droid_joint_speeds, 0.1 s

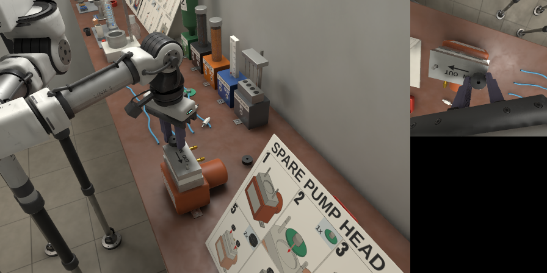R joints 97 93 -79 131 99 -96 -14, 543 -187 148, -1 1 -100, -75 66 1, 29. Torso joints 624. Base. Camera 601 -773 662, 2 75 -66, 100 -7 -5

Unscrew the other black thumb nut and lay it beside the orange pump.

[-0.06, 0.12, 0.12, -0.05, 0.16, -0.09, -2.13, 0.83, -0.060, 0.000, 0.000, 0.00]
